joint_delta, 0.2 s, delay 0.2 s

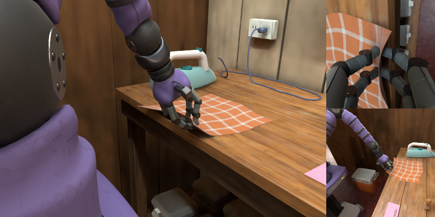R joints -65 46 -23 112 -45 10 -82, 495 323 833, 49 -3 -87, -87 5 -49, 0, tips 19 -7 148, 18 7 148, -18 4 148, -18 -7 148. Torso joints 542. Camera 59 -230 1137, 51 78 -36, 84 -54 0

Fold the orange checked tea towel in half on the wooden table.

R812469819371658721189500t500528483i500459472m500462473r500539473
